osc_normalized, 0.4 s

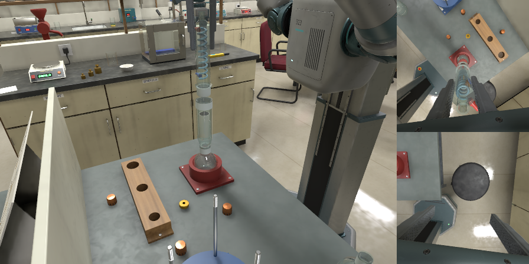R 419 -312 1136, 0 0 -100, 0 -100 0, 128. L 520 81 1242, 0 0 -100, 93 -36 0, 39. Base. Camera 727 760 1381, -23 -84 -50, -96 28 -3

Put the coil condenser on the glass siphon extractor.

[0.000, 0.000, 0.000, 0.000, 0.000, 0.000, -1.00, -0.001, 0.004, -0.109, 0.000, 0.000, 0.000, 0.59, 0.000, 0.000, 0.000]
